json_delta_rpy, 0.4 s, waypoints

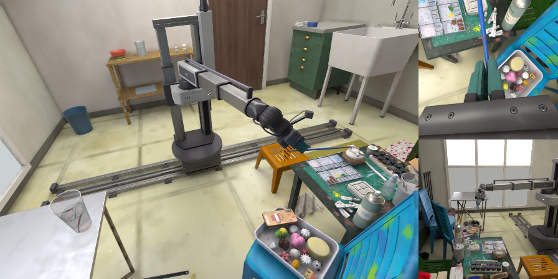R 906 269 302, 29 64 -71, 96 -17 24, 5. Base. Camera 1428 -212 797, -81 18 -56, 27 96 -8

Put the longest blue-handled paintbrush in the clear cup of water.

{"arm": {"position": {"x": 27.9, "y": -135.9, "z": -7.9}, "rotation": {"roll": -21.0, "pitch": -18.8, "yaw": -7.8}, "grip": 0.00}, "base": {"forward": 0.0, "left": -0.1, "turn_left": 0.0}}
